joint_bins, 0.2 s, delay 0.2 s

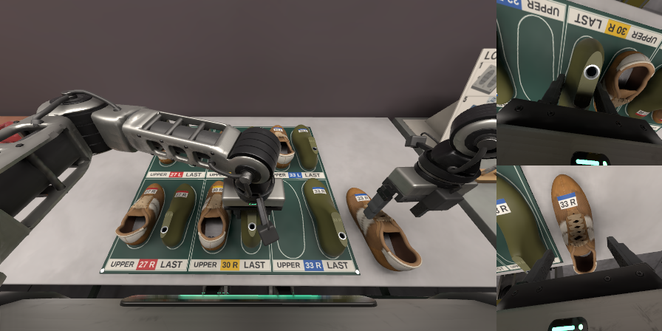R joints 94 88 -104 134 -90 89 -136, 257 -326 90, -16 -1 -99, 4 -100 0, 100. L joints 77 13 -93 122 -103 92 -72, 263 -9 65, 0 0 -100, 0 100 0, 53. Torso joints 362. Base. Head 0 53. Camera 114 0 447, 61 0 -79, 0 -100 0

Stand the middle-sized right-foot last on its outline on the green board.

115 123 120 122 115 113 129 232 123 128 121 125 120 123 126 100 128 128 128 128 128 128
